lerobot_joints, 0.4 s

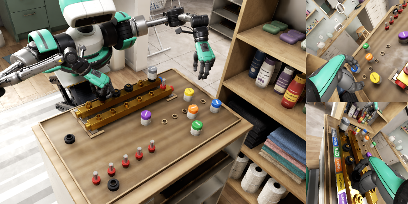R joints 105 64 -65 138 92 -72 26, 400 -85 952, 0 0 -100, 64 77 0, 33, tips 14 23 124, 23 70 125, 6 72 126, -10 43 56, -22 42 51. L joints 136 70 -96 98 97 -73 11, 575 307 1023, 0 -1 -100, -94 33 0, 47, tips 15 -16 124, 24 -78 125, 6 -78 125, -10 -40 66, -21 -39 59. Torso joints 131. Base. Camera 1216 -487 1707, -57 49 -66, 60 80 6
{"right_j1.pos": 105.0, "right_j2.pos": 64.2, "right_j3.pos": -65.3, "right_j4.pos": 137.9, "right_j5.pos": 91.6, "right_j6.pos": -72.3, "right_j7.pos": 25.9, "right_grip.pos": 34, "right_thumb_x.pos": 14.5, "right_thumb_y.pos": 23.1, "right_thumb_z.pos": 124.2, "right_index_x.pos": 23.2, "right_index_y.pos": 70.3, "right_index_z.pos": 125.3, "right_middle_x.pos": 6.0, "right_middle_y.pos": 71.5, "right_middle_z.pos": 125.6, "right_ring_x.pos": -10.5, "right_ring_y.pos": 43.3, "right_ring_z.pos": 55.7, "right_little_x.pos": -22.0, "right_little_y.pos": 41.6, "right_little_z.pos": 50.8, "left_j1.pos": 136.0, "left_j2.pos": 70.1, "left_j3.pos": -96.2, "left_j4.pos": 98.3, "left_j5.pos": 97.2, "left_j6.pos": -73.3, "left_j7.pos": 10.7, "left_grip.pos": 49, "left_thumb_x.pos": 15.4, "left_thumb_y.pos": -15.6, "left_thumb_z.pos": 124.2, "left_index_x.pos": 23.9, "left_index_y.pos": -78.2, "left_index_z.pos": 125.4, "left_middle_x.pos": 6.3, "left_middle_y.pos": -77.7, "left_middle_z.pos": 125.3, "left_ring_x.pos": -9.6, "left_ring_y.pos": -40.3, "left_ring_z.pos": 65.8, "left_little_x.pos": -21.0, "left_little_y.pos": -39.2, "left_little_z.pos": 59.5, "t1.pos": 130.8, "forward.pos": 0.0, "left.pos": 0.0, "turn_left.pos": 0.0}

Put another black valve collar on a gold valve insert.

{"right_j1.pos": 103.9, "right_j2.pos": 64.7, "right_j3.pos": -65.9, "right_j4.pos": 138.5, "right_j5.pos": 90.3, "right_j6.pos": -71.4, "right_j7.pos": 25.8, "right_grip.pos": 18, "right_thumb_x.pos": 14.8, "right_thumb_y.pos": 37.2, "right_thumb_z.pos": 121.3, "right_index_x.pos": 23.2, "right_index_y.pos": 64.2, "right_index_z.pos": 124.2, "right_middle_x.pos": 6.0, "right_middle_y.pos": 63.4, "right_middle_z.pos": 123.5, "right_ring_x.pos": -10.7, "right_ring_y.pos": 43.7, "right_ring_z.pos": 55.4, "right_little_x.pos": -21.5, "right_little_y.pos": 41.5, "right_little_z.pos": 50.8, "left_j1.pos": 136.0, "left_j2.pos": 70.0, "left_j3.pos": -96.2, "left_j4.pos": 98.3, "left_j5.pos": 97.2, "left_j6.pos": -73.3, "left_j7.pos": 10.7, "left_grip.pos": 50, "left_thumb_x.pos": 15.7, "left_thumb_y.pos": -15.5, "left_thumb_z.pos": 124.1, "left_index_x.pos": 23.9, "left_index_y.pos": -78.6, "left_index_z.pos": 125.0, "left_middle_x.pos": 6.2, "left_middle_y.pos": -78.4, "left_middle_z.pos": 125.5, "left_ring_x.pos": -9.6, "left_ring_y.pos": -40.3, "left_ring_z.pos": 65.7, "left_little_x.pos": -20.8, "left_little_y.pos": -39.3, "left_little_z.pos": 59.5, "t1.pos": 130.8, "forward.pos": 0.0, "left.pos": 0.0, "turn_left.pos": 0.0}
